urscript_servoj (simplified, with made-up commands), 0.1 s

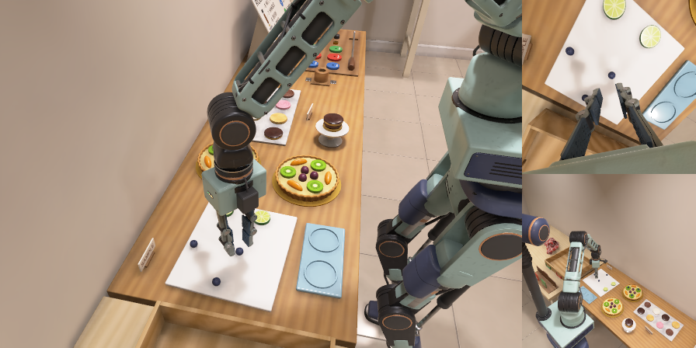R joints -41 53 -10 89 12 39 68, 485 305 79, -1 -1 -100, -68 -74 1, 30. Torso joints 427. Base. Camera 336 775 678, 16 -74 -65, -97 -22 1
servoj([-0.7106, 0.9289, -0.1694, 1.5528, 0.2065, 0.6883, 1.1915])
rq_move(200)
set_torso([0.427])
set_base([0.000, 0.000, 0.0000])

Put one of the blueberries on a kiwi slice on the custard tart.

servoj([-0.7151, 1.0176, -0.1444, 1.3823, 0.1772, 0.7569, 1.1405])
set_base([0.000, 0.000, -0.0001])
